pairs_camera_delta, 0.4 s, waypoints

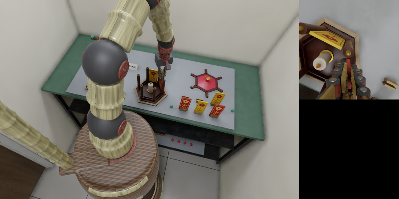R 75 -141 1139, -2 54 84, 96 -22 16, 4. Base. Camera 1039, 2 -54 -84

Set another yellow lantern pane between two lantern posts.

position x=+0 y=+1 z=+0 grip=+15 | base forward=+0 left=+0 turn_left=+0.0
